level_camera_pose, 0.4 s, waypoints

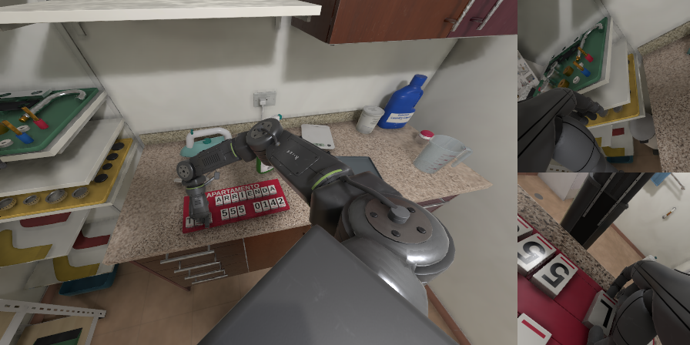R -189 597 302, -1 100 1, 24 1 -97, 23, tips 13 15 91, 13 63 91, 5 38 53, -9 36 47, -18 35 43. L -449 227 183, 0 100 0, 66 0 -75, 81, tips 13 10 103, 18 -89 104, 3 -90 105, -11 -90 102, -24 -88 86. Base. Head -41 48. Camera 1522, 0 74 67, 100 0 0
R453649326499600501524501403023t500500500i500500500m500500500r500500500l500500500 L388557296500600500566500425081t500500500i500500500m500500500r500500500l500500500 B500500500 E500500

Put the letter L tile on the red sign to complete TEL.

R453648326500600500524500403030t499495501i499505501 E501500
